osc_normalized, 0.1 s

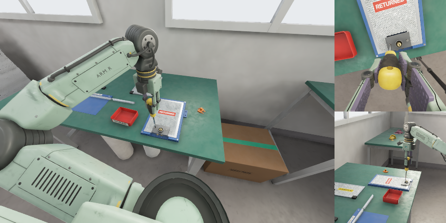R 556 164 194, 0 0 -100, -26 -96 0, 31. Base. Head 13 47. Camera 234 18 530, 67 16 -73, 23 -97 0

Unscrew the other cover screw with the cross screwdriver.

[-0.001, 0.003, -0.001, 0.000, 0.000, 0.000, 0.64, 0.000, 0.000, 0.000, 0.000, 0.000]
